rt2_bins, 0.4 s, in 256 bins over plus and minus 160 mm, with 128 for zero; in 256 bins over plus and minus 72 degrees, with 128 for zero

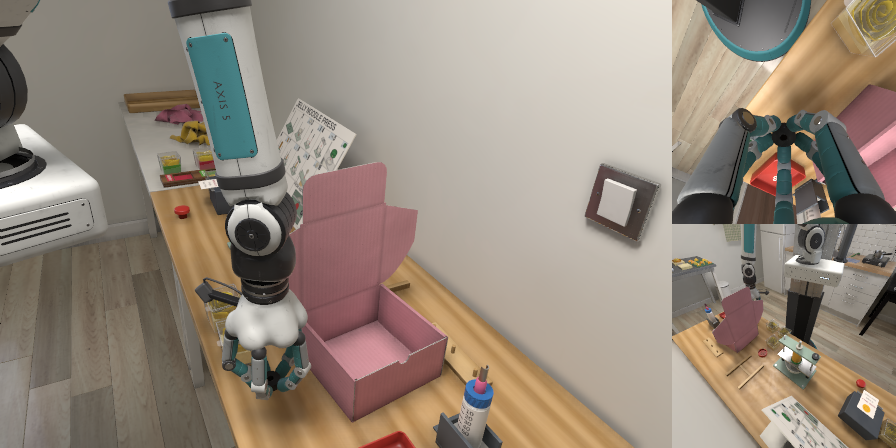R 283 -278 103, 0 0 -100, 85 -52 0, 25, tips 0 -20 146, 18 -6 146, 12 17 146, -12 16 146, -19 -7 146. Base. Camera 1 -688 606, 62 63 -46, 72 -69 3

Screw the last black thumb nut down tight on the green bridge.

0 128 130 213 128 128 188 239 128 128 128 128 128 128 128 128 128 128 128 128 128 128 128 128 128 128
